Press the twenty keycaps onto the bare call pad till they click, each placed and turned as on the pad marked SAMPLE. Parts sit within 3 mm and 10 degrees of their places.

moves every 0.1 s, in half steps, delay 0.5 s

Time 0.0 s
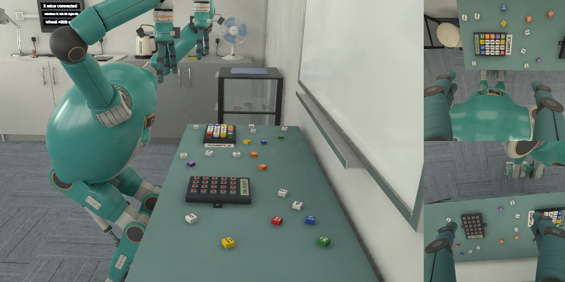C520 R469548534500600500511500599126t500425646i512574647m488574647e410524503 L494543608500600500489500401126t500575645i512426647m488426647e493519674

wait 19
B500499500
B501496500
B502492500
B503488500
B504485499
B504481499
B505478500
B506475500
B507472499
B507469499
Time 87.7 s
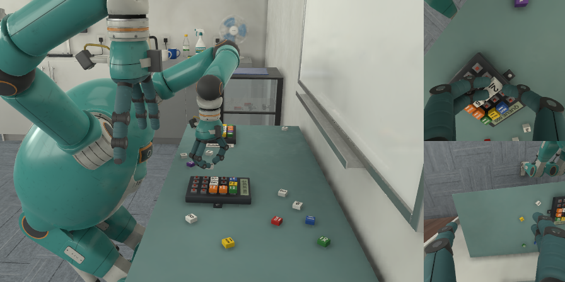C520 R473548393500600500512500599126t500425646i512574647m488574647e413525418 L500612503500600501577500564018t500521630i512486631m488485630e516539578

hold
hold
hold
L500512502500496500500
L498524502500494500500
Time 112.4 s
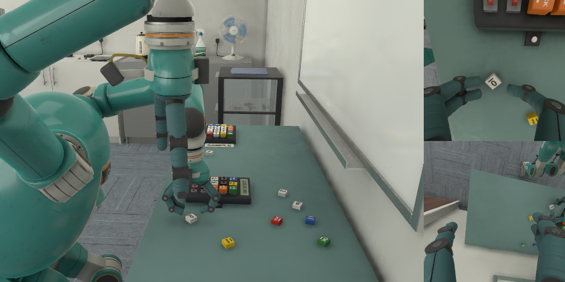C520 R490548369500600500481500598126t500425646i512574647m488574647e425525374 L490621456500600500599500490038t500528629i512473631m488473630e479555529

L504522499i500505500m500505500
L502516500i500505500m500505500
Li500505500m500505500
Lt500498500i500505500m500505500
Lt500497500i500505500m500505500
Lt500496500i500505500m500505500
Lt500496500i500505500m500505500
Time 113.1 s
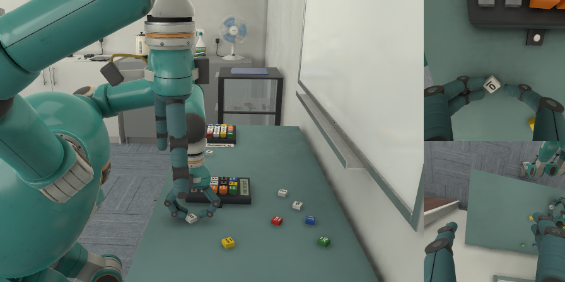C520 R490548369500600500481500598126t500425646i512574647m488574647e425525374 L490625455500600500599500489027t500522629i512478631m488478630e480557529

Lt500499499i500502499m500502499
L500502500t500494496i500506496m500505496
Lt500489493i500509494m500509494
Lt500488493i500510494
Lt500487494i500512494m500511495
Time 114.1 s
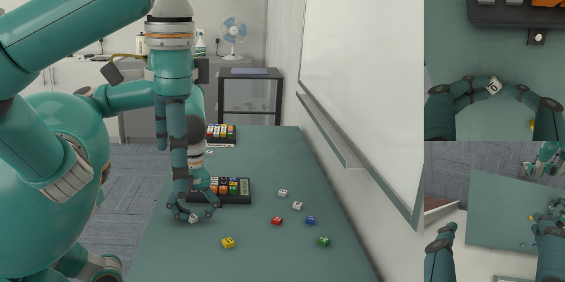C520 R490548369500600500481500598126t500425646i512574647m488574647e425525374 L490625455500600500599500489018t500520629i512485631m488485630e480557529

L500452584500452500500t500494497e496454585
L503472606500442500500i500505497m500505498e494462604
L503490616500438500500e489472611
L502502612500440502500t500495497
L501508598500444502500i500505498
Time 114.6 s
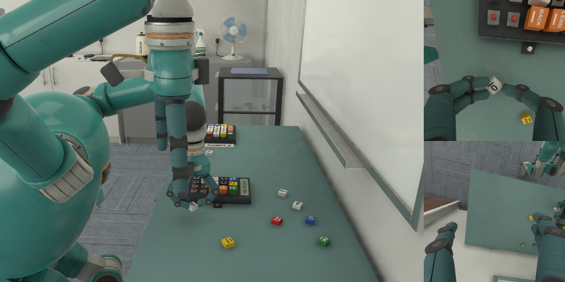C520 R490548369500600500481499598126t500425646i512574647m488574647e425525374 L490616460500600500600500498018t500520630i512485631m488485631e479553532

L500512574500456502500m500504498
L499510543500474500500
L500506518500488500500
L501504504502496502500
hold
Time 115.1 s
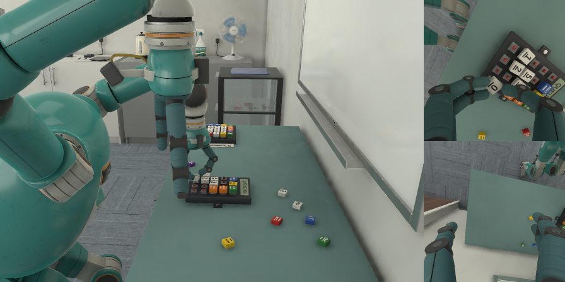C520 R490548369500600501481499598126t500425646i512574647m488574647e425525374 L491612491500600500584500555018t500520630i512485631m488485631e476543564

L500500500500500500500
hold
hold
hold
L502510500500498500500
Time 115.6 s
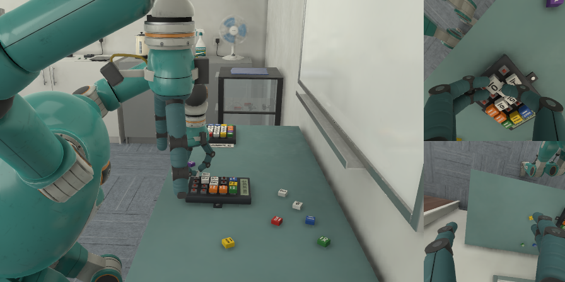C520 R490548369500600500481499598126t500425646i512574647m488574647e425525374 L491614497500600500576500565018t500520630i512485631m488485631e475544569

L500520500
L500520500500498500500
L500514500
hold
L500502500
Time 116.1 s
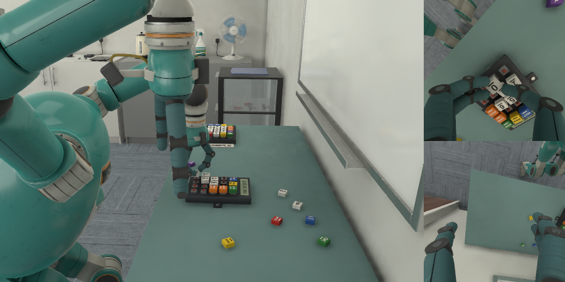C520 R490548369500600500481500598126t500425646i512574647m488574647e425525374 L491614497500600500576500565018t500520630i512485631m488485631e475544569

hold
hold
Lt500497499i500502499m500502499
Lt500499500i500501500m500501500
Lt500502500i500498500m500498500
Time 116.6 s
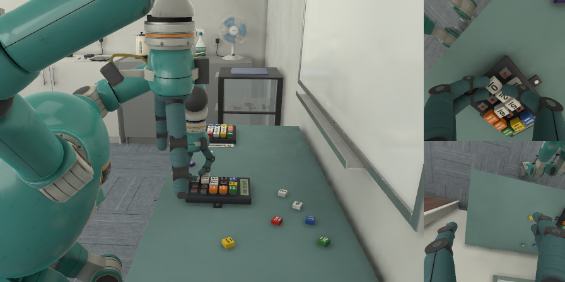C520 R490548369500600500481500598126t500425646i512574647m488574647e425525374 L491618497500600500575500566018t500520630i512485631m488485631e475545569

hold
Li500497500m500497500
Lt500499500
L500498500t500498500
L498492498
L497492497
Lt500499500
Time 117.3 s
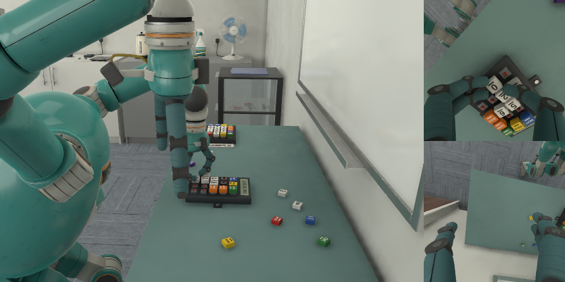C520 R490548369500600500481500598126t500425646i512574647m488574647e425525374 L491618497500600500575500566021t500522630i512483631m488483631e475545569

hold
hold
Lt500495500i500506500m500506500
hold
Li500506499
Lt500497499i500504499m500504499
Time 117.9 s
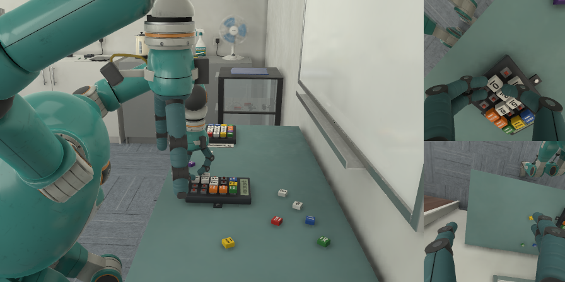C520 R490548369500600500481500598126t500425646i512574647m488574647e425525374 L491616496500600500575500566020t500519630i512482631m488482631e475545569

Lt500501499i500502499m500501499
Lt500497498i500504498m500504498
Lt500501500i500501500m500501500
Lt500497499i500503499m500503499
L500504500t500499501i500499501m500499501
L500510500t500498500i500501500m500501500
L500516500t500499501i500498501m500499501
L500522500
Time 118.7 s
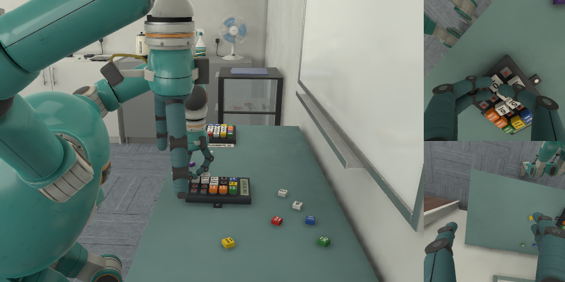C520 R490548369500600500481500598126t500425646i512574647m488574647e425525374 L491616496500600500575500566006t500513628i512491630m488490630e475545569

L500524500t500500501
hold
Lt500500502i500498502m500498502
Lt500501502
Lt500499501i500500501m500500501
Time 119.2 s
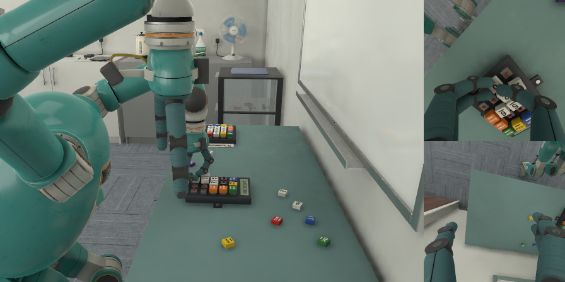C520 R490548369500600500481500598126t500425646i512574647m488574647e425525374 L491618496500600499575500566004t500512628i512491629m488490630e476546569

L500512500t500501501i500498501m500498501
L500496500t500507503i500492502m500492502
L499486504t500514504i500486502m500486502
L497484513500498500500t500516502i500484501m500484501
L492484537500494500500m500489500
L487484570500490500500t500505499e469484564
L483486600500486500500e452486592
L477492622500484500500e438496610
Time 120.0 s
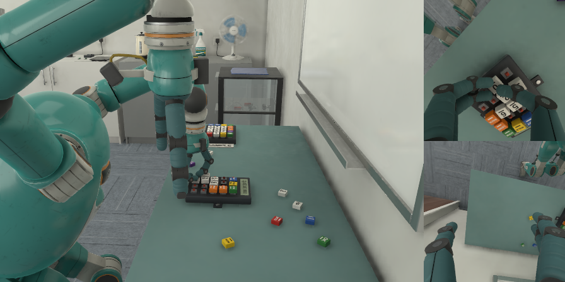C520 R490548369500600500481499598126t500425646i512574647m488574647e425525374 L491618496500600500575500566011t500515629i512487630m488486630e475545569

L474500633500482500500e423506617
L474502635500482502500
L476502632502484502500
L475504630502484502500
L477514609500484502500
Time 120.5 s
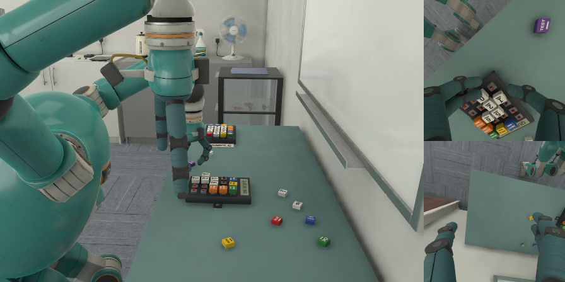C520 R490548369500600501481499598126t500425646i512574647m488574647e425525374 L488614511501600499570500571038t500528630i512473630m488473631e469543583

L484532579500488500500
L492536549502494500500
L496528521
L499518506502498502500e500498500
hold
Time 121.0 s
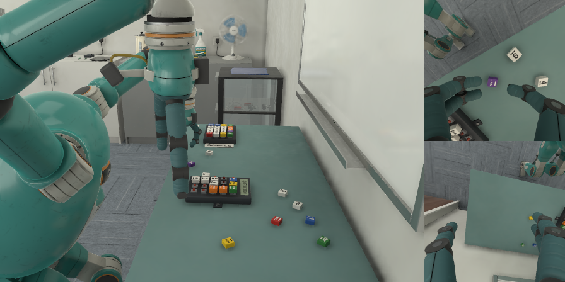C520 R490548369500600501481499598126t500425646i512574647m488574647e425525374 L481614550500600499556500583038t500528630i512473630m488473631e439549616

hold
hold
hold
hold
hold
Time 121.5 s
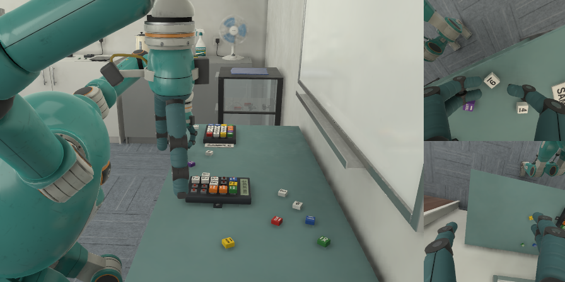C520 R490548369500600500481500598126t500425646i512574647m488574647e425525374 L479621559500600500552500585038t500528630i512473630m488473631e435551619

L500508498t500494500i500504500m500504500
L500518498t500493500i500505500m500505500
L500520498i500505500m500505500
L500514500i500505500m500505500
L498508500i500505500m500505500
Lt500499500i500505500m500505500
L500500500t500498500i500505500m500505500
Lt500497500i500505500m500505500
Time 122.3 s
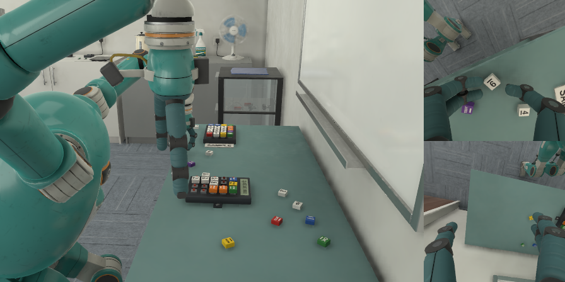C520 R490548369500600500481500598126t500425646i512574647m488574647e425525374 L479624559500600500552500585029t500523630i512477630m488476631e436552619

Lt500496499i500505500m500505500
Lt500500499i500501500m500501500
Lt500495497i500504498m500504498
Lt500491494i500507495m500507495
L500500500t500489494i500509495m500509495
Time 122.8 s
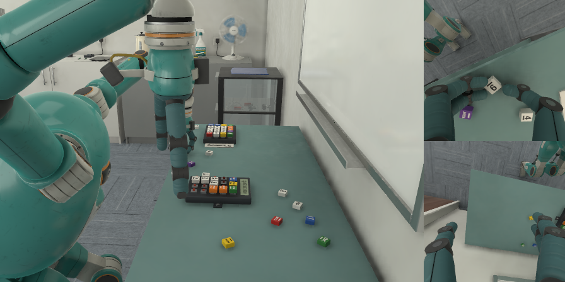C520 R490548369500600500481500598126t500425646i512574647m488574647e425525374 L479625559500600500552500585020t500520630i512484630m488484631e436552619

L500492500t500491496i500507496m500507496
L501478496t500493496i500506496m500506496
L508454482500502498500t500494497i500506497m500505497
L520438459500506500500i500505497
L535444427500510500500t500495497i500504498m500504498
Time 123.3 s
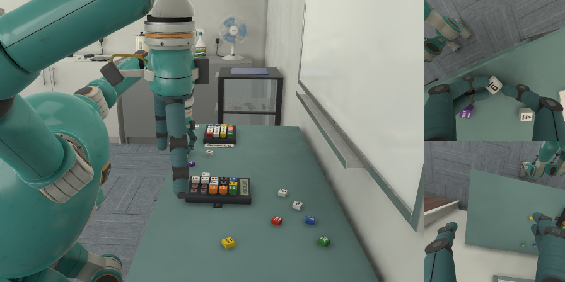C520 R490548369500600500481500598126t500425646i512574647m488574647e425525374 L479625559500600500552500585018t500520629i512485631m488485631e436552619

L548462400500512500500e589466428
L552482382500514500500e599472409
L555494377500516500500t500496498m500503498e595484400
L557500377500516500500e587494393
L557500375498516500500i500503498e576500389
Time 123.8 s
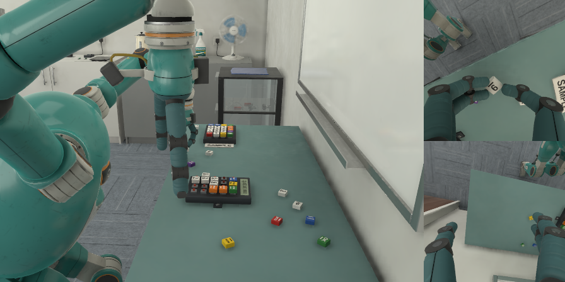C520 R490548369500600500481500598126t500425646i512574647m488574647e425525374 L481616554500600500554500584018t500520630i512485630m488485630e439549616

L557498375498514498500
L555500377500514498500
L550504391500514498500
L544510409500512498500m500503499
L530510442498508498500
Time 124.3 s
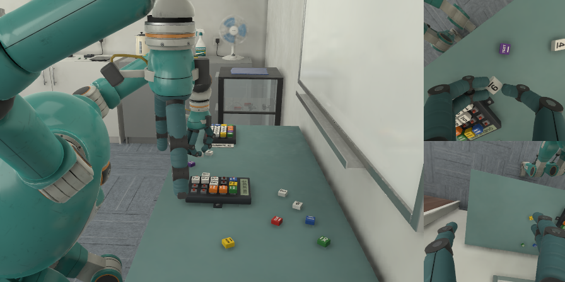C520 R490548369500600500481500598126t500425646i512574647m488574647e425525374 L495611523500600501565500576018t500520630i512485630m488485630e464544591

L516508470498506498500
L506504490
hold
hold
hold
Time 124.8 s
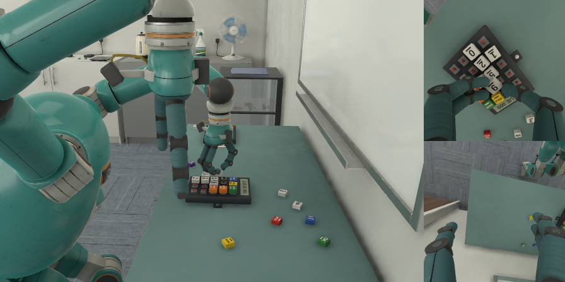C520 R490548369500600500481500598126t500425646i512574647m488574647e425525374 L509612492499600501574500567018t500520630i512485630m488485630e478547560

hold
hold
hold
L502500502
hold
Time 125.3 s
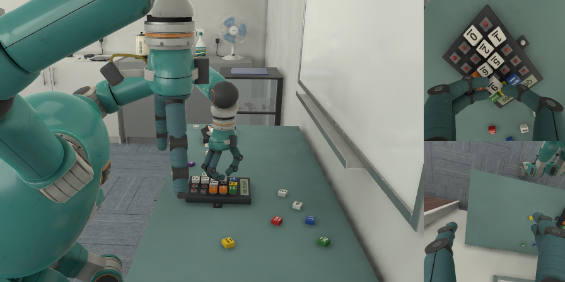C520 R490548369500600500481500598126t500425646i512574647m488574647e425525374 L511613488500600500576500565018t500520630i512485630m488485630e479548556

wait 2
L500514502500504500500
L502526502500506500500
L502524502
L502516500
L500508500
hold
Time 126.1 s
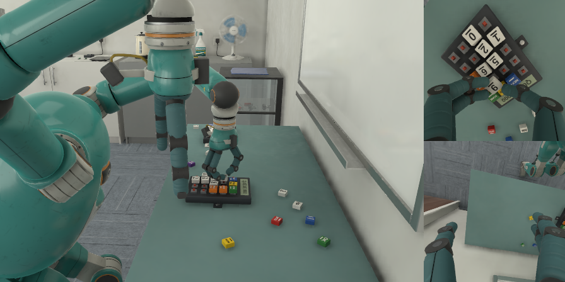C520 R490548369500600500481500598126t500425646i512574647m488574647e425525374 L511613489500600500576500565018t500520630i512485630m488485630e479548557

hold
Lt500498499i500502499m500502499
Lt500501500i500501500m500501500
L500498500i500499500m500499500
L498492498t500501500
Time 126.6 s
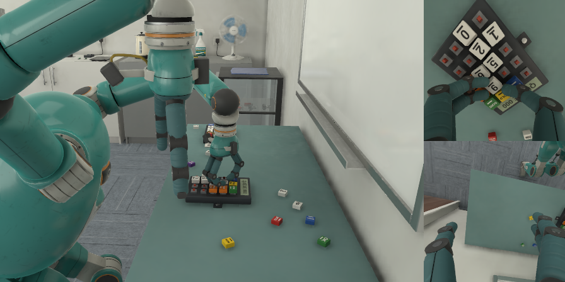C520 R490548369500600500481500598126t500425646i512574647m488574647e425525374 L511618489500600500578500563018t500520630i512485630m488485630e480551557

L497492497
Lt500499500i500498500m500498500
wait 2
Lt500494500i500505500m500505500
Li500505500m500505500
Lt500495500m500505500
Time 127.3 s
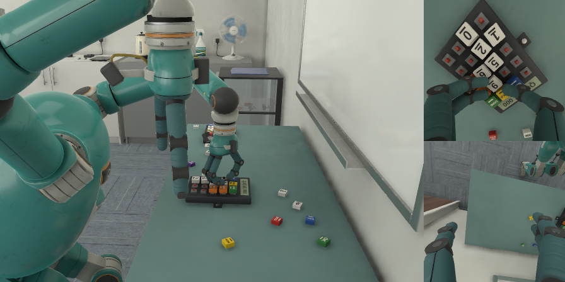C520 R490548369500600500481500598126t500425646i512574647m488574647e425525374 L511617488500600500578500563020t500521629i512484630m488484630e480550556

Lt500496500i500504500m500504500
Lt500501500i500501500m500501500
Lt500497497i500504498m500504498
Lt500500499i500501499m500501499
Lt500496498i500503499m500503499
L500502500t500500501i500500501m500500501
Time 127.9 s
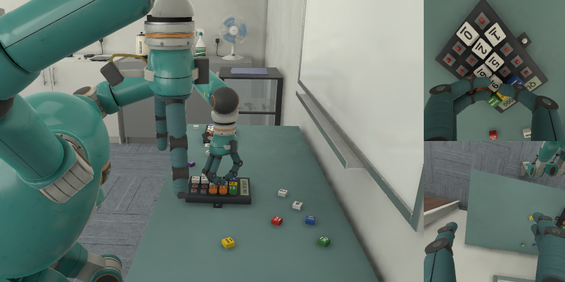C520 R490548369500600500481500598126t500425646i512574647m488574647e425525374 L511617488500600500578500563008t500513630i512488630m488489631e480550556

L500510500t500497499i500502499m500502499
L500518500t500501502i500499501m500498501
L500522500
L500522500i500498502
L500522500
Lt500502503i500497503m500497503
Li500497504
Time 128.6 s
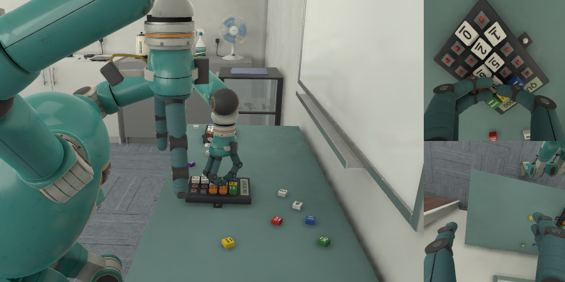C520 R490548369500600500481500598126t500425646i512574647m488574647e425525374 L511618488500600500578500563002t500511628i512491629m488491629e480551556

Lt500503504m500496504
L500512502t500514505i500486504m500485504
L500498502t500524504i500480504m500476503
L499488504t500527503i500477503m500473502
L499486513502502500500t500521501i500478500m500479500
L495484536500506500500t500507500i500492499m500497499
L490484568500510500500t500495499i500503499m500506499e483486565
L487488599500514500500t500491499m500508500e472482590
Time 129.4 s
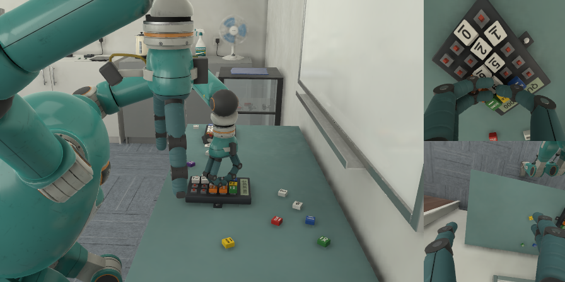C520 R490548369500600500481500598126t500425646i512574647m488574647e425525374 L511618488501600499577500563004t500512628i512490629m488490629e480551557

L485492620500516500500t500492499i500506500e464492606
L485498630500516502500m500503500e455504614
L484502632500516502500e447510612
L484500632500516500500e439510603
L484500632502516500500e431508595
